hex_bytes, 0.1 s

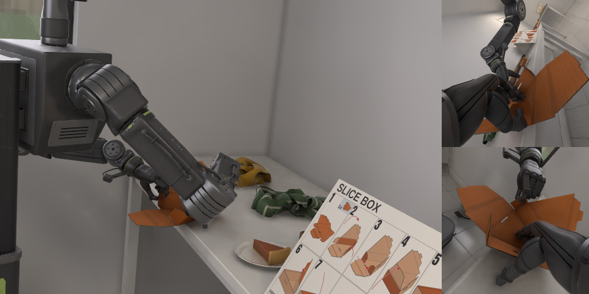R -8 596 1623, 1 100 1, -53 0 85, 80, tips 13 -7 104, 17 86 105, 3 86 105, -10 86 102, -23 84 88. L -114 570 1690, 56 83 -3, -65 46 61, 14, tips 15 -21 91, 14 -58 91, 5 -36 62, -8 -34 55, -18 -33 50. Base. Camera 1469, 2 23 97, 99 -10 0

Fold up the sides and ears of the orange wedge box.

80080080080080080001E8008008008008008008008008008008008008008008007D07D48357AD7A0745D6B800800800800800800800800800800800800800800800800800800
